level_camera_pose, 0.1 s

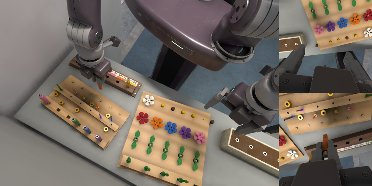R -97 511 280, 0 100 0, -84 0 55, 15. L 285 417 126, 1 100 0, -71 1 70, 94. Base. Camera 663, 9 91 41, 99 -10 0
R476628320500600500416500555015 L571604282501600500429501570094 B500500500

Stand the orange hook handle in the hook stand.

R487631330500600501415500553000
